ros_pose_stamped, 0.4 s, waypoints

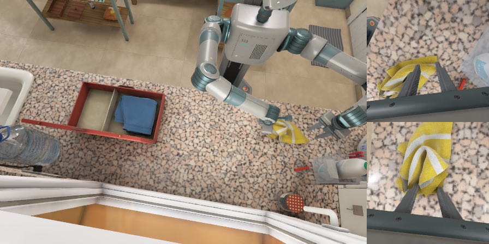R 543 162 931, -8 33 -94, 99 -7 -11, 52. L 550 385 996, 0 0 -100, 71 71 0, 41. Base. Camera 940 -261 1987, -31 -5 -95, -17 98 1
right_pose: {position: {x: 0.5429, y: 0.1620, z: 0.9306}, orientation: {x: -0.725, y: -0.667, z: -0.084, w: 0.151}}
right_gripper: {position: 0.0518}
left_pose: {position: {x: 0.5503, y: 0.3847, z: 0.9956}, orientation: {x: -0.382, y: -0.924, z: 0.002, w: 0.000}}
left_gripper: {position: 0.0412}
base: {forward: 0.0000, left: 0.0000, turn_left: 0.000}

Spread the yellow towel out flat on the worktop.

right_pose: {position: {x: 0.5431, y: 0.1619, z: 0.9301}, orientation: {x: -0.725, y: -0.667, z: -0.085, w: 0.149}}
right_gripper: {position: 0.0418}
left_pose: {position: {x: 0.5497, y: 0.3843, z: 0.9958}, orientation: {x: -0.377, y: -0.926, z: 0.003, w: 0.001}}
base: {forward: -0.0001, left: -0.0004, turn_left: 0.000}
